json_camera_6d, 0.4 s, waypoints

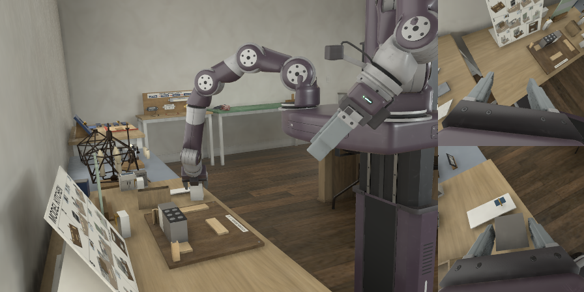R -94 162 1435, 3 56 83, 100 -6 0, 71. L 175 -1 602, -59 73 35, 32 -19 93, 71. Base. Camera 1276, -5 -98 -19
{"right": {"position": [-0.094, 0.162, 1.435], "rotation": [-0.046, -0.826, 0.561, 0.998, -0.057, -0.002], "gripper": 0.071}, "left": {"position": [0.175, -0.001, 0.602], "rotation": [-0.746, -0.656, 0.120, 0.318, -0.193, 0.928], "gripper": 0.071}, "base": [0.000, 0.000, 0.000]}

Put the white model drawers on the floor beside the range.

{"right": {"position": [-0.094, 0.162, 1.435], "rotation": [-0.047, -0.829, 0.557, 0.998, -0.058, -0.002], "gripper": 0.046}, "left": {"position": [0.175, -0.001, 0.602], "rotation": [-0.745, -0.656, 0.118, 0.318, -0.194, 0.928], "gripper": 0.071}, "base": [0.000, 0.000, 0.000]}
